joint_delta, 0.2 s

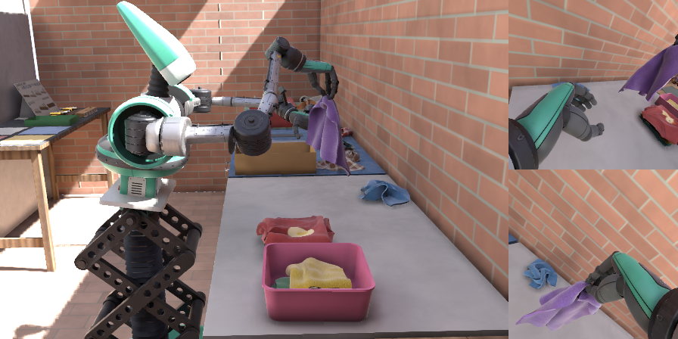R joints 96 11 -52 92 35 -93 47, 585 46 403, 37 8 -93, 91 19 38, 0, tips 15 36 124, 22 49 125, 2 49 126, -13 47 121, -27 48 109. L joints 90 81 -85 90 148 -48 -7, 540 298 219, -8 -82 -57, -99 15 -7, 40, tips 15 -19 124, 21 -75 125, 4 -74 125, -13 -74 122, -28 -77 109. Torso joints 224. Base. Camera 348 -1544 600, 0 96 -27, 100 0 -2

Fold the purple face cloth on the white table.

Rt505538480i496478489m504488493r500501500l500501500 Lt500500500m500500500r500500500l500500500 B500500500
